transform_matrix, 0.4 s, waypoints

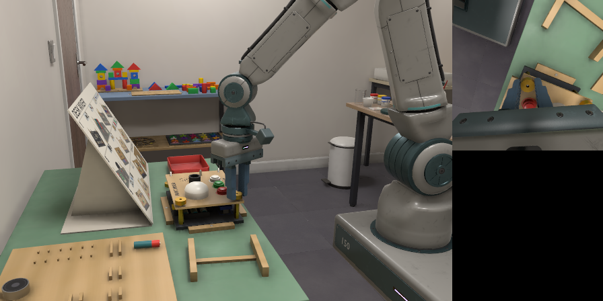R 399 -149 74, 0 0 -100, 89 45 0, 24. Base. Camera 640 666 423, -25 -93 -29, -97 26 0
matrix: -0.453 0.892 0.000 0.399 0.892 0.453 0.004 -0.149 0.004 0.002 -1.000 0.074; gripper: 0.024
base: 0.000 0.000 0.000

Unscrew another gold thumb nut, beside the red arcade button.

matrix: 0.193 0.981 0.003 0.400 0.981 -0.193 0.004 -0.150 0.004 0.002 -1.000 0.074; gripper: 0.039
